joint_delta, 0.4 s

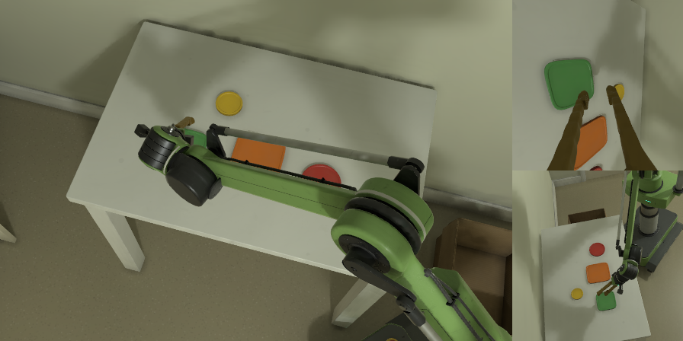R joints -23 51 127 -36 75 -23, 946 233 89, 46 -42 -78, 63 -47 62, 36. Torso joints 179. Camera 281 476 1338, 35 -25 -90, -50 -86 4

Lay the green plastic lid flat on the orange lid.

R503535481517504533500
